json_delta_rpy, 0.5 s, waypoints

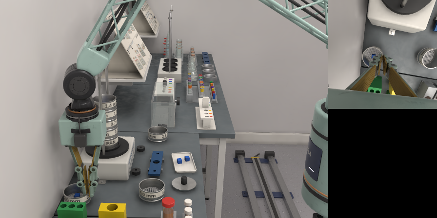R 856 185 48, 0 0 -100, -100 -5 0, 5. Camera 594 1161 703, 3 -93 -37, -100 -4 0

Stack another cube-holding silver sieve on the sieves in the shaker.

{"arm": {"position": {"x": -1.6, "y": -1.6, "z": 16.0}, "grip": 0.00}}
